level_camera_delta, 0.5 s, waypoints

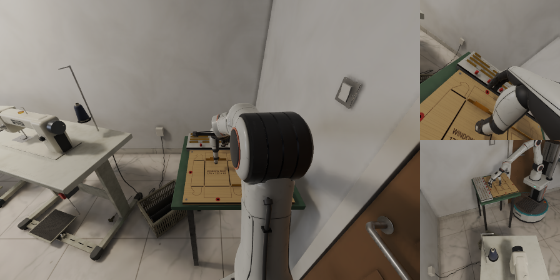R 30 600 717, 0 100 3, -1 -3 100, 103, tips 22 5 177, 33 127 178, 9 131 178, -14 57 94, -31 56 84. Base. Head -23 36. Camera 1473, 0 59 81, 100 0 0

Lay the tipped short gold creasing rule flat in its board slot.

R499500498498501500459t500520500i500476500m500476500r500500500l501500500
